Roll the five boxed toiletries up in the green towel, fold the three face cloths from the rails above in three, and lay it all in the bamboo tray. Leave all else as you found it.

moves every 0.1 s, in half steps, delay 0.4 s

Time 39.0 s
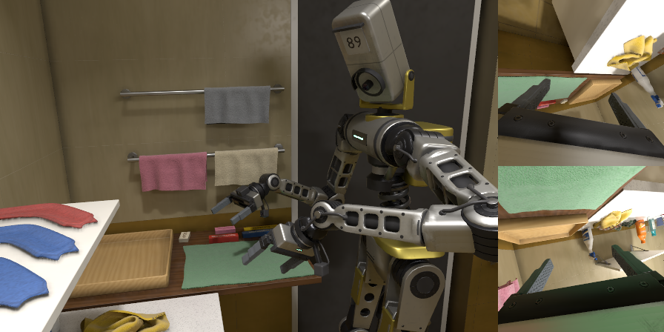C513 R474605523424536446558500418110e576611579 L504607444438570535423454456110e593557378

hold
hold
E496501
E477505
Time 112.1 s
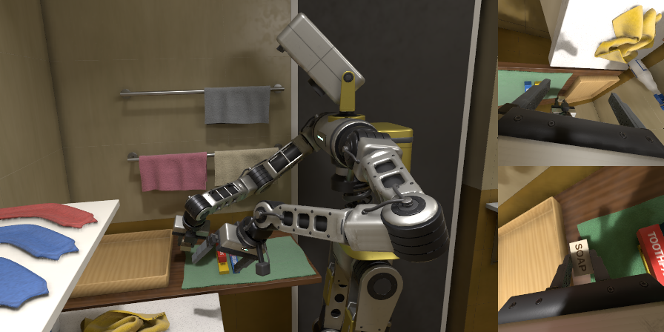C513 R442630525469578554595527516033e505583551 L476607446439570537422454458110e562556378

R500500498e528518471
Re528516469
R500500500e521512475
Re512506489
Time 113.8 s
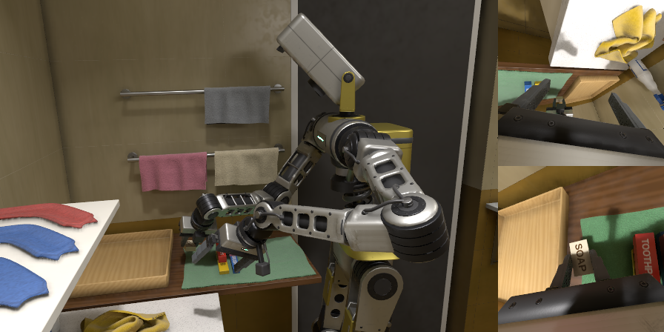C513 R446629521459577549589524538033e520596543 L476607446439570537422454458110e562556378

R525498482505468497500
R525498482505468495500
R524498480505468495500
R525498482505468497500
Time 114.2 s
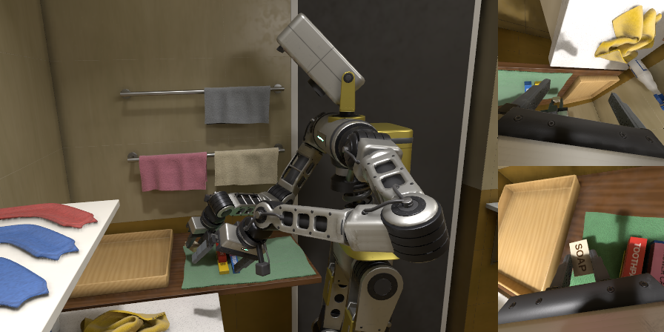C513 R451627516449577538576519562033e524601549 L476607446439570537422454458110e562556378

R528500481503466497500
R531502483504466499500
R535502482504468501500
R536500479504468501500
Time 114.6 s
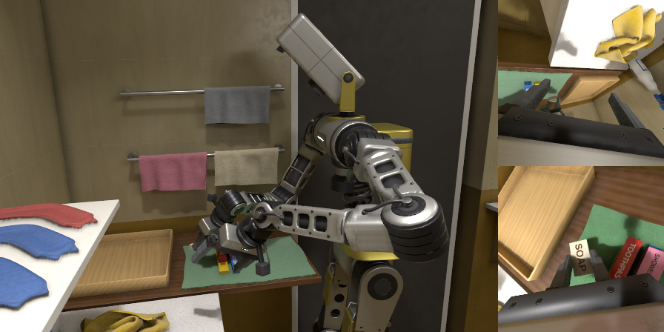C513 R456627513444577530562515577033e526603553 L476607446439570537422454458110e562556378

R540500478504468499500
R541502480506468499500
R541502482506468501500
R539502483504466501500
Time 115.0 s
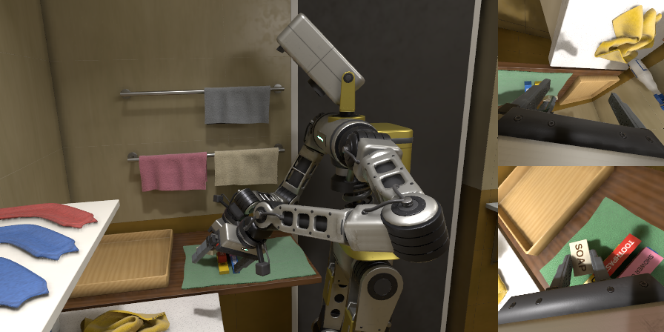C513 R463627509438577518541512590033e529606559 L476607446439570537422454458110e562556378

R537502483504466499500
R533504484504468499500
R527504485504468501500
R520504489504468501500
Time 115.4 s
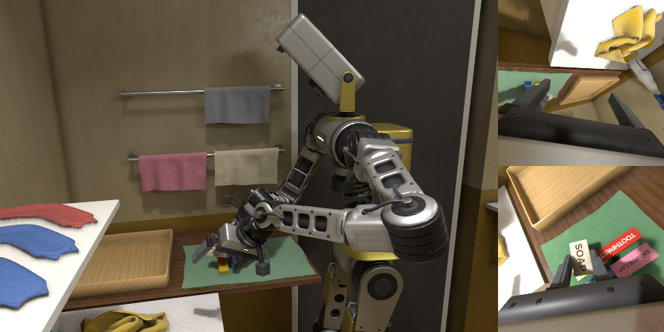C513 R473627504435576504515508599033e532607567 L476607446439570537422454458110e562556378

R511506493504472499500e504496524
R505508495502480500500e504498518
R501516498
R500520500500496500500
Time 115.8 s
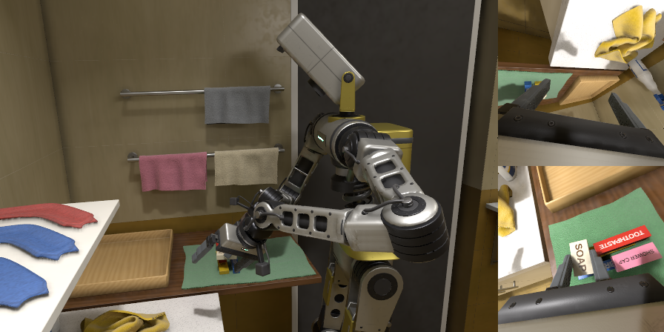C513 R479628501436576491491504599033e533607573 L476607446439570537422454458110e562556378

R500518500
R500514500500500500500
hold
hold
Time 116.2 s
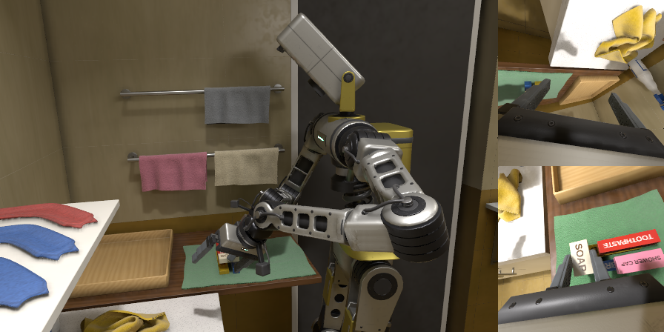C513 R479631500437576486482503598033e534606575 L476607446439570537422454458110e562556378

hold
R500502500
R500506500
R500508500
